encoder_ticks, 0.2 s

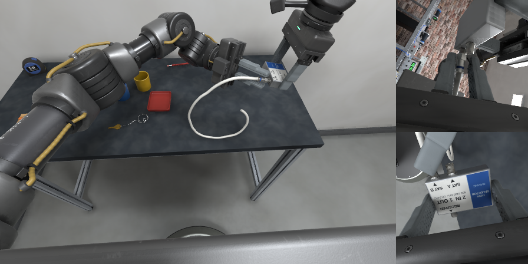R joints 127 39 -111 110 -70 32 75, 491 -227 1044, 0 22 -98, 100 -1 0, 74. L joints 80 -6 -73 50 -61 69 -37, 467 -174 1050, -69 -72 4, 26 -20 94, 18. Torso joints 659. Camera 122 -4 1343, 57 -3 -82, -6 -100 0
3495,2487,780,3301,1256,2410,2900,74,2953,1985,1215,2623,1352,2835,1625,18,659

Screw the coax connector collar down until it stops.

3496,2488,781,3302,1256,2410,2900,65,2917,1987,1261,2626,1337,2817,1655,0,659
